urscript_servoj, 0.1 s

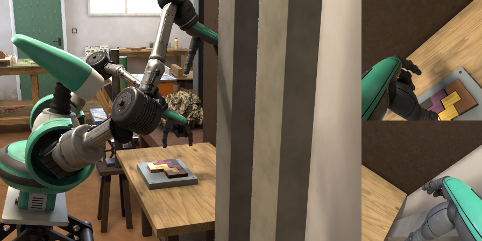R joints 139 43 -65 78 -95 115 -146, 479 -245 434, 0 0 -100, 100 0 0, 96, tips 15 -12 123, 21 106 124, 4 106 125, -13 107 122, -28 104 102. L joints 149 36 -117 121 86 -66 80, 481 53 129, 0 0 -100, -100 6 0, 55, tips 15 1 124, 15 -94 126, 6 -43 74, -10 -40 66, -21 -39 59. Torso joints 179. Base. Camera 53 -1394 584, 28 93 -24, 96 -29 0
servoj([2.4314, 0.7538, -1.1285, 1.3644, -1.6628, 2.0047, -2.5510]) # right
rq_move(0) # right
set_thumb([0.015, -0.012, 0.123]) # right
set_index([0.021, 0.106, 0.124]) # right
set_middle([0.004, 0.106, 0.125]) # right
set_ring([-0.013, 0.107, 0.122]) # right
set_little([-0.028, 0.104, 0.102]) # right
servoj([2.5956, 0.6355, -2.0382, 2.1080, 1.5033, -1.1488, 1.4017]) # left
rq_move(109) # left
set_thumb([0.015, 0.001, 0.124]) # left
set_index([0.015, -0.094, 0.126]) # left
set_middle([0.006, -0.043, 0.074]) # left
set_ring([-0.010, -0.040, 0.066]) # left
set_little([-0.021, -0.039, 0.059]) # left
set_torso([0.179])
set_base([0.000, 0.000, 0.0000])

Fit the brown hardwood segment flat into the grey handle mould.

servoj([2.4331, 0.7545, -1.1277, 1.3645, -1.6628, 2.0063, -2.5520]) # right
servoj([2.6137, 0.7788, -2.0222, 2.0734, 1.5634, -1.1622, 1.1643]) # left
rq_move(107) # left
set_thumb([0.016, 0.001, 0.124]) # left
set_index([0.016, -0.095, 0.126]) # left
set_middle([0.006, -0.043, 0.073]) # left
set_base([0.000, 0.000, -0.0002])
